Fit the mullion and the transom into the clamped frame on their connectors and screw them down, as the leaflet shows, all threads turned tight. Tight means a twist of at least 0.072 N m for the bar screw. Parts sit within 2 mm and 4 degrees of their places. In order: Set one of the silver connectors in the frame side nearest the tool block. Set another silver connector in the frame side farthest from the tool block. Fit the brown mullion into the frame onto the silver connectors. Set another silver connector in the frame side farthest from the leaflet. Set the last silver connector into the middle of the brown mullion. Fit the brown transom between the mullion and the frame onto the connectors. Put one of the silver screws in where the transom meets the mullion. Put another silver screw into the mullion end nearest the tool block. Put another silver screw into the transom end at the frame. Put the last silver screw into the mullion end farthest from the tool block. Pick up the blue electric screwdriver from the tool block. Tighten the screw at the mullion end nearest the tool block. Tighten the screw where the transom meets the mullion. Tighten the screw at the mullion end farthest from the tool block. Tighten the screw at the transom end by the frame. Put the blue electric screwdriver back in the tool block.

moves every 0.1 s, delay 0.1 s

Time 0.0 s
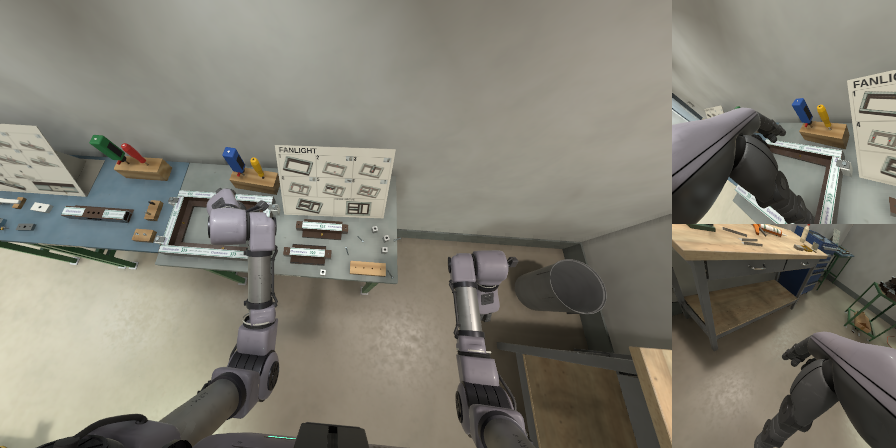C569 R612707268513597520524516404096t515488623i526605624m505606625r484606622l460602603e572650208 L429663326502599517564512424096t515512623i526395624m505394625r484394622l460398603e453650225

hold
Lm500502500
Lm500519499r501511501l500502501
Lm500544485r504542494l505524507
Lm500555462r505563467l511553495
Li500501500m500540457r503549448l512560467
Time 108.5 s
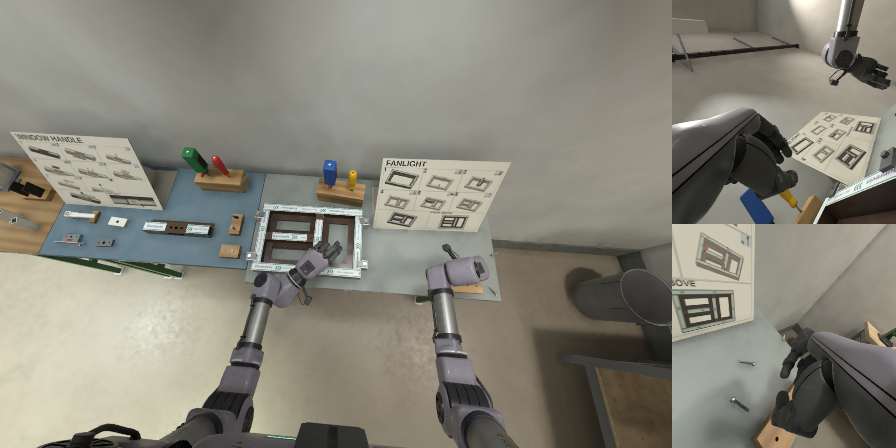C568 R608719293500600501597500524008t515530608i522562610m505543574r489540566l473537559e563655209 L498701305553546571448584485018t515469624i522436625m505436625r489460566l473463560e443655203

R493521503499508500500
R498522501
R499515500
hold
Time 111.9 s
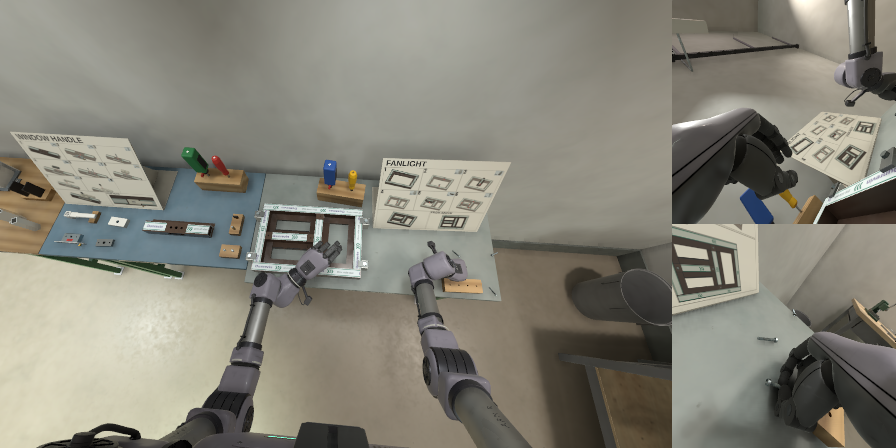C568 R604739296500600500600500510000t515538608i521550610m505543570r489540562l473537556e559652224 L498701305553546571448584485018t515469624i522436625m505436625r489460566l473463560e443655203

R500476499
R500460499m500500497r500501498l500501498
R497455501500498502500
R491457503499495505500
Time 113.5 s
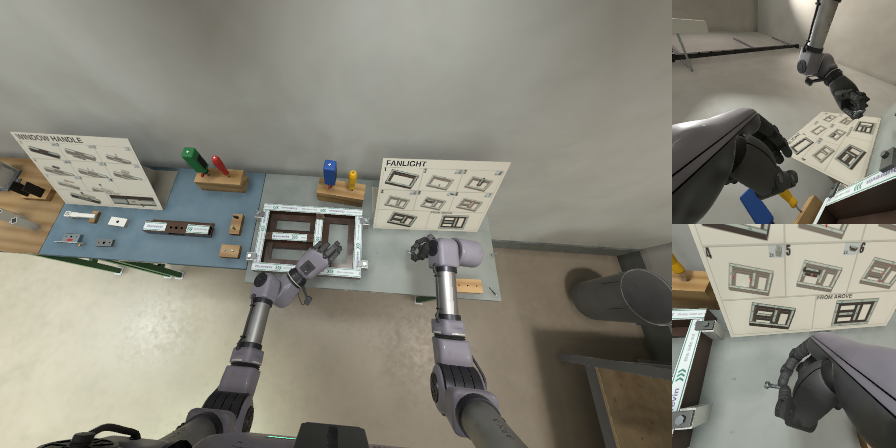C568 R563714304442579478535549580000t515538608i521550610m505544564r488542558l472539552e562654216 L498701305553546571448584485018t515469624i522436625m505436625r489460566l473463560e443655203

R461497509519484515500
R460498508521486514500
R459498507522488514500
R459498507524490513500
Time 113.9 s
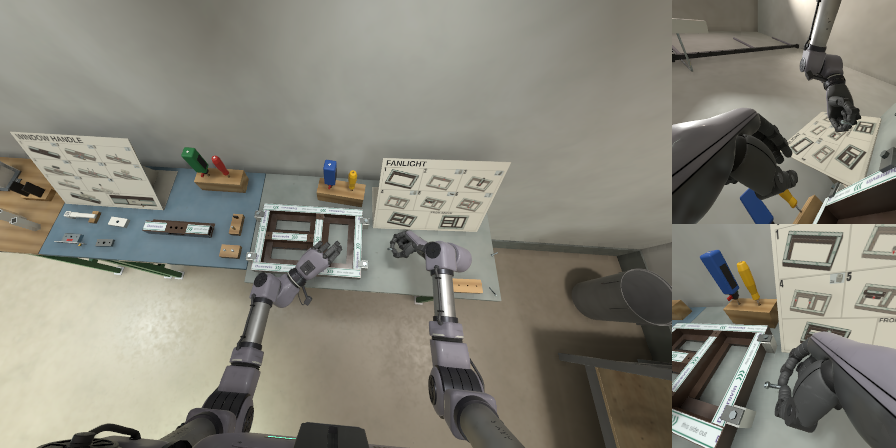C568 R545712308431570483504527596000t515538608i521550610m505544564r488542558l472539552e561654215 L498701305553546571448584485018t515469624i522436625m505436625r489460566l473463560e443655203

R459498507525494511500
R458498507525497509500
R460498506523499508500
R462498506522501506500
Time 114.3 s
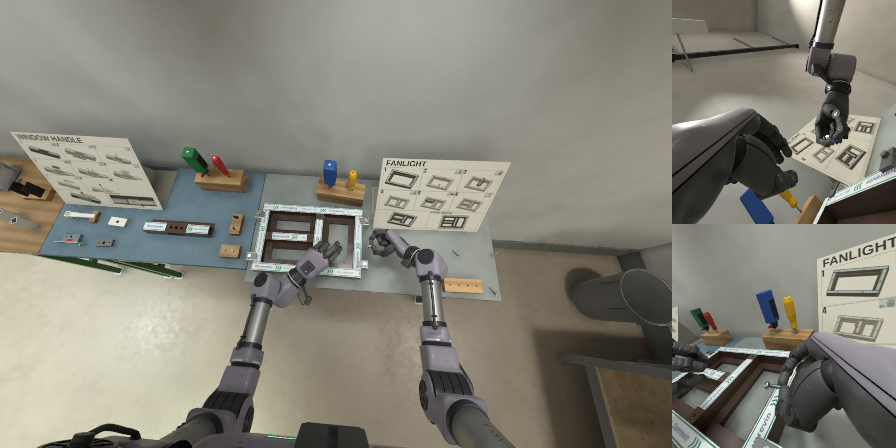C568 R527710312422562501494491599000t515538608i521550610m505544564r488542558l472539552e556655213 L498701305553546571448584485018t515469624i522436625m505436625r489460566l473463560e443655203

R465498505520503505500
R466499504518504504500
R472499504515505503500
R479499504512504502500
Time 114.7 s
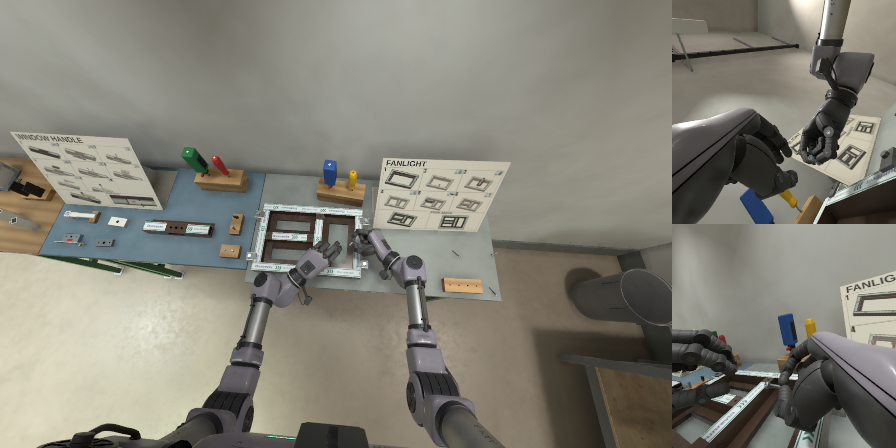C568 R511709315418554521499462593000t515538608i521550610m505544564r488542558l472539552e550655212 L498701305553546571448584485018t515469624i522436625m505436625r489460566l473463560e443655203

R489499502
R496500501502500501500
hold
hold
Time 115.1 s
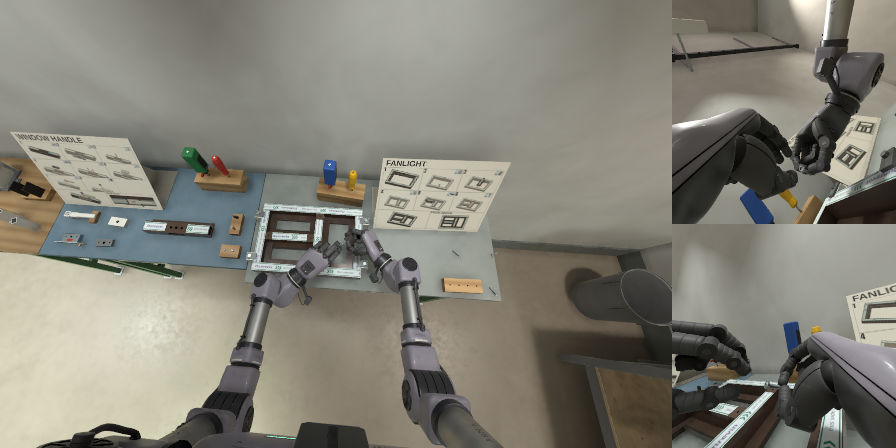C568 R507709316418550528502455589000t515538608i521550610m505544564r488542558l472539552e547655213 L498701305553546571448584485018t515469624i522436625m505436625r489460566l473463560e443655203

B500499500
B501493503
B503482507
B506469512
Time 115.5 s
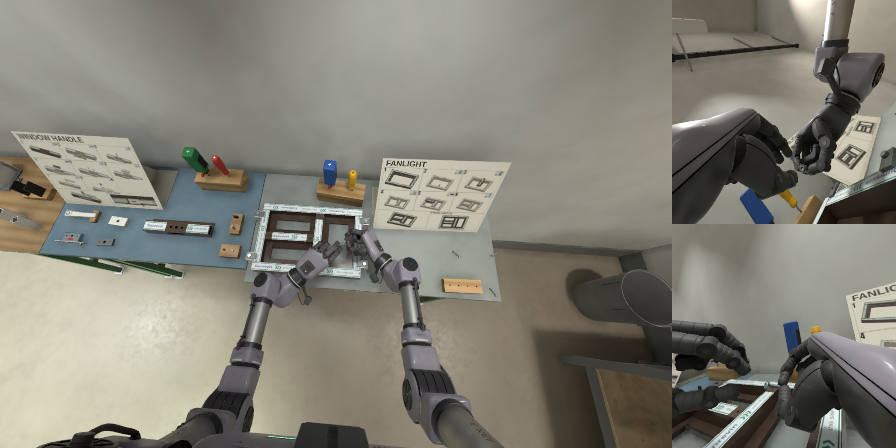C568 R507709316418550527502455589000t515538608i521550610m505544564r488542558l472539552e548655213 L498701305553546571448584485018t515469624i522436625m505436625r489460566l473463560e443655203

R503499500 B508458517
B510448521
B511443523
L501500500 B512440525
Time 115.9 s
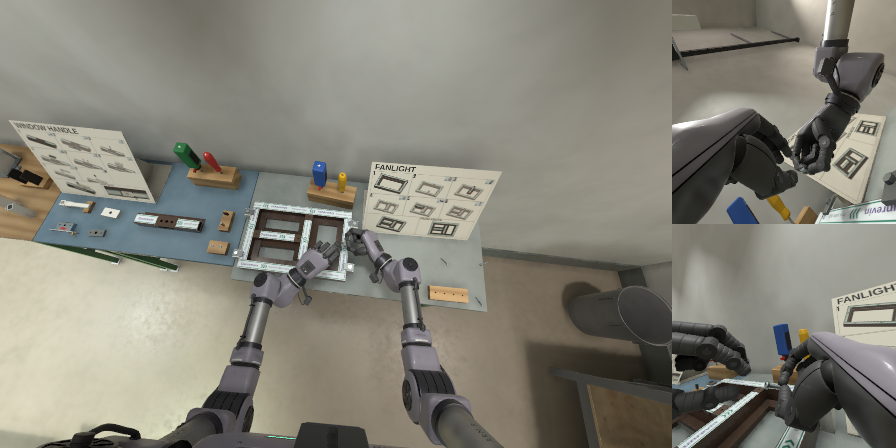C568 R511706315418550528502455589000t515538608i521550610m505544564r488542558l472539552e548652211 L502698304554546571448584485018t515469624i522436625m505436625r489460566l473463560e443653202

Rt502504499i500495497 B512438526
B511442524
B510447521
B509455518
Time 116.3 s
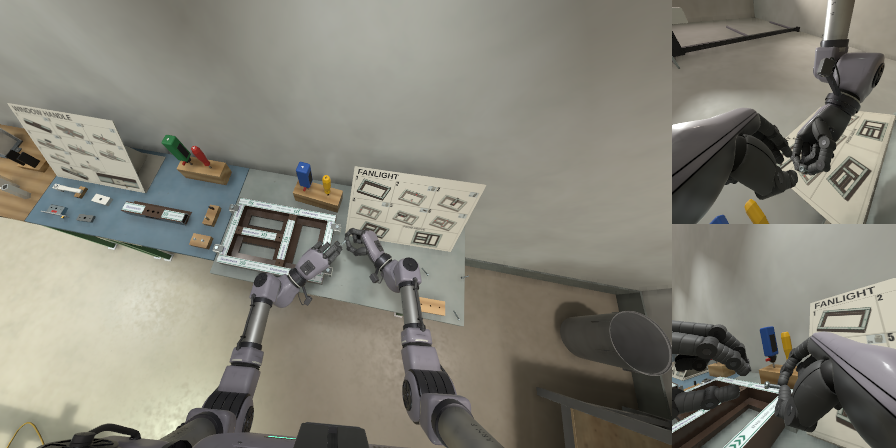C569 R509705315418550527502455589000t515539608i521550610m505544564r488542558l472539552e546651212 L499696304553546571448584485018t515469624i522436625m505436625r489460566l473463560e442651202

B507465515
B504477510
B502490504
hold
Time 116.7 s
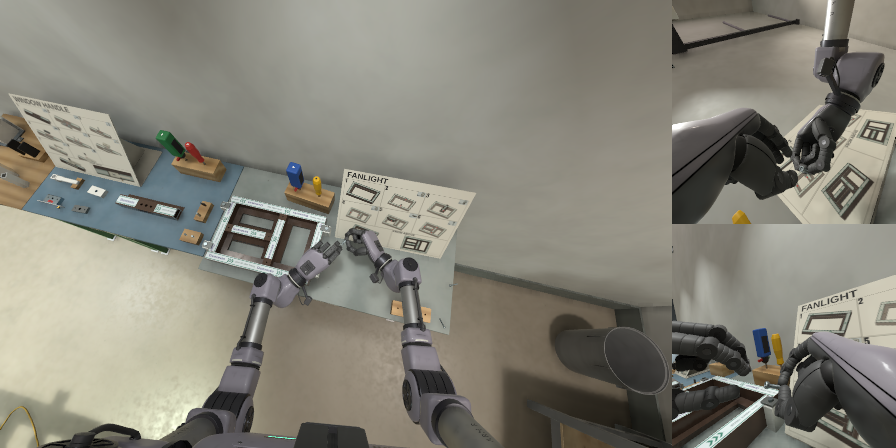C568 R508704318418550528503455589000t515539608i521550610m505544564r488542558l472539552e547650215 L499696307554546570448584485018t515469624i522436625m505436625r489460566l473463560e443650206

hold
hold
hold
hold
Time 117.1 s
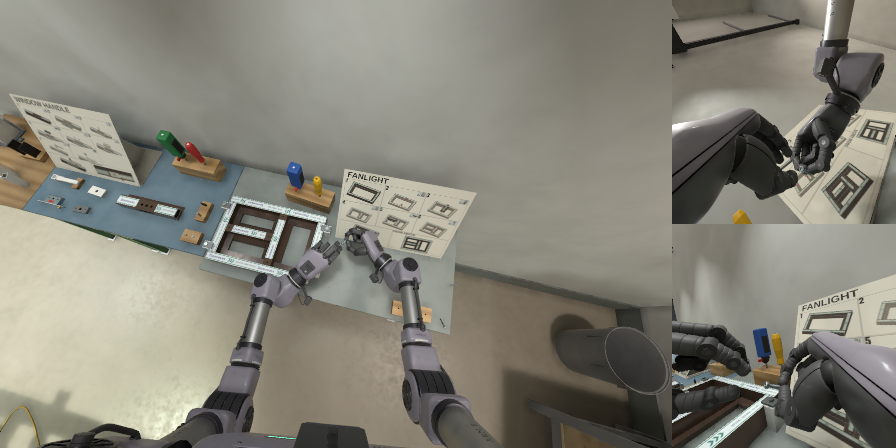C568 R508704318418550528503455589000t515539608i521550610m505544564r488542558l472539552e547650215 L498696307554546570448584485018t515469624i522436625m505436625r489460566l473463560e443650206

hold
L505504503502499499500
L510508507505497498500
L513510510506497497500
L513511510505498498500
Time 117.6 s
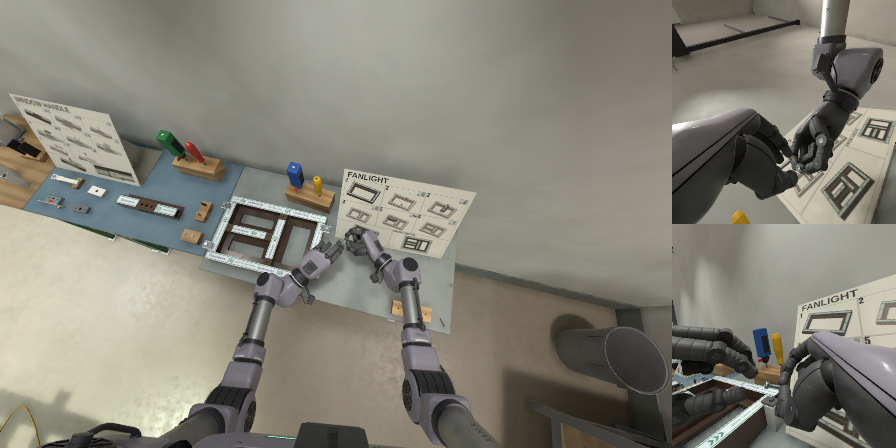C568 R508704318418550528503455589000t515539608i521550610m505544564r488542558l472539552e547650215 L501697309553543573449585487018t515469624i522436625m505436625r489460566l473463560e444650209

L510509509503498499500
L507505507
hold
hold
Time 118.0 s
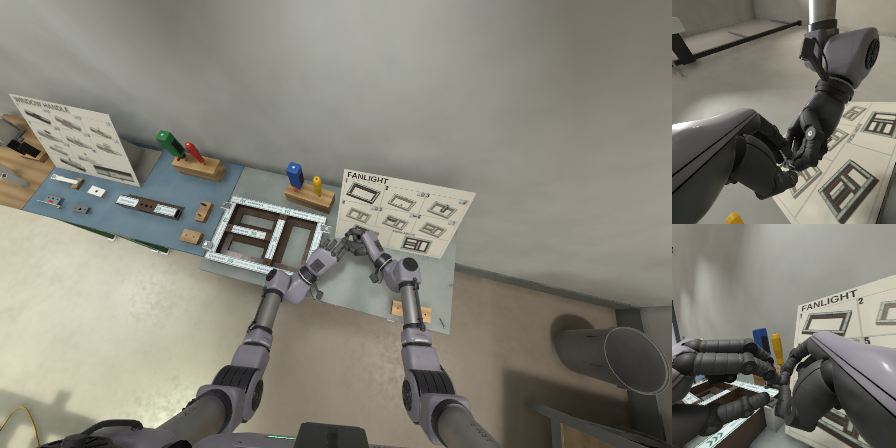C568 R508704318418550528503455589000t515539608i521550610m505544564r488542558l472539552e547650215 L505701313552538577451587490018t515469624i522436625m505436625r489460566l473463560e447650218

hold
hold
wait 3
L500500501
hold
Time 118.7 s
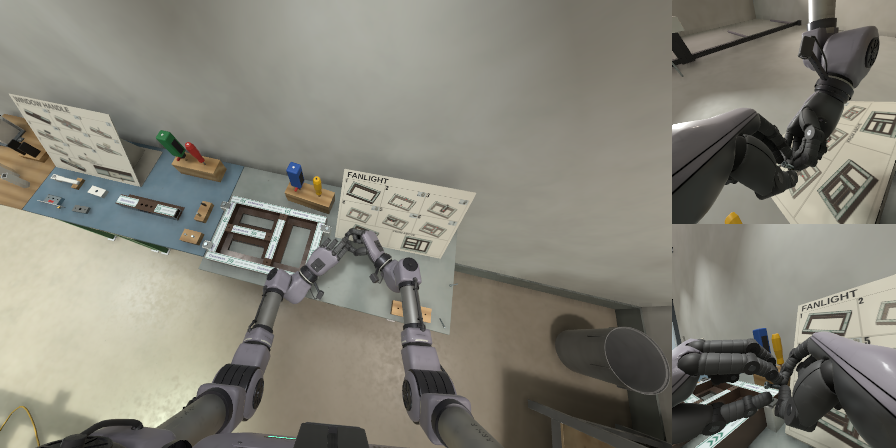C568 R508704318418550528503455589000t515539608i521550610m505544564r488542558l472539552e547650215 L505701313552538576451587490018t515469624i522436625m505436625r489460566l473463560e447650218

hold
hold
Lt500497500i500502500m500503500
Lt500495500i500504500m500505500
Lm500505500
